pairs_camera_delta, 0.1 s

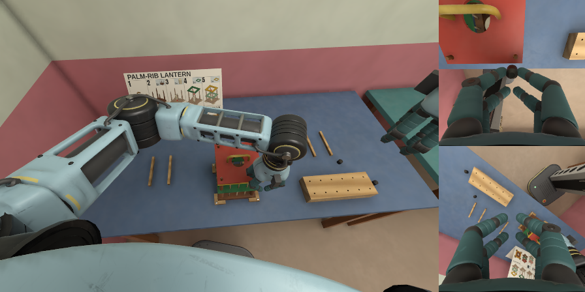R 360 -13 346, 1 55 84, -77 54 -35, 12, tips 19 -14 131, 19 14 132, -19 14 131, -19 -14 131. L 127 106 514, -1 55 83, 100 -5 4, 15, tips 19 15 131, 19 -16 131, -19 -10 130, -19 10 130. Base. Camera 719, 0 -55 -84

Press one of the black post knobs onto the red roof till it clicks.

R: position x=-1 y=+0 z=+0 grip=+1 thumb thumb_x=+0 thumb_y=+0 thumb_z=+0 index index_x=+0 index_y=+0 index_z=+0 middle middle_x=+0 middle_y=+0 middle_z=+0 ring ring_x=+0 ring_y=+0 ring_z=+0 | L: position x=+8 y=+0 z=+1 rotation rx=+0.4 ry=+0.0 rz=-1.3 grip=-15 thumb thumb_x=+0 thumb_y=-4 thumb_z=-1 index index_x=+0 index_y=+6 index_z=-2 middle middle_x=+0 middle_y=+1 middle_z=-1 ring ring_x=+0 ring_y=-1 ring_z=-1 | base forward=+0 left=+0 turn_left=+0.0
